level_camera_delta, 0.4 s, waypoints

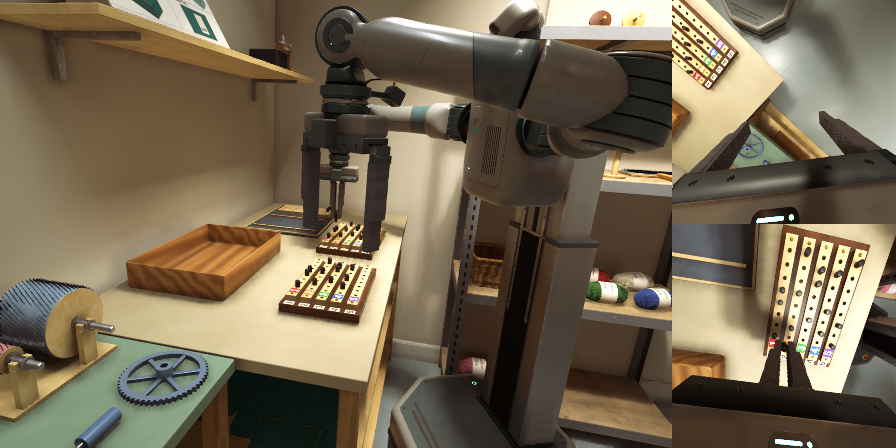R 18 325 1330, 0 100 0, 97 0 -23, 11. L 11 163 573, 0 100 0, 64 0 -77, 128. Base. Camera 1229, 1 26 97, 100 -5 0

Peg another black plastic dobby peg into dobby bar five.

R519500326499500500496 L500500499 B500500500
